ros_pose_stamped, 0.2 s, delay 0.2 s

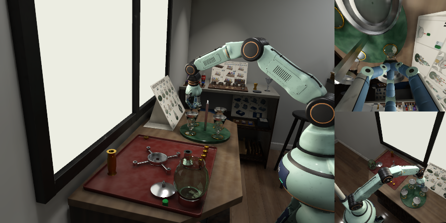R 561 -346 151, -3 -30 -95, 79 -59 16, 0, tips 0 -7 146, 7 3 146, -8 5 146. Base. Camera 352 1048 562, 25 -92 -31, -96 -27 4
pose: {position: {x: 0.5611, y: -0.3460, z: 0.1514}, orientation: {x: 0.887, y: 0.436, z: -0.082, w: 0.129}}
gripper: {position: 0.0000}
thumb: {thumb_x: 0.0000, thumb_y: -0.0071, thumb_z: 0.1462}
index: {index_x: 0.0065, index_y: 0.0030, index_z: 0.1464}
middle: {middle_x: -0.0080, middle_y: 0.0055, middle_z: 0.1464}
base: {forward: 0.0000, left: 0.0000, turn_left: 0.000}

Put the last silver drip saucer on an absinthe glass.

pose: {position: {x: 0.5609, y: -0.3456, z: 0.1436}, orientation: {x: 0.887, y: 0.436, z: -0.082, w: 0.129}}
thumb: {thumb_x: 0.0000, thumb_y: 0.0023, thumb_z: 0.1414}
index: {index_x: -0.0059, index_y: -0.0033, index_z: 0.1386}
middle: {middle_x: 0.0049, middle_y: -0.0037, middle_z: 0.1388}
base: {forward: 0.0001, left: 0.0002, turn_left: 0.000}
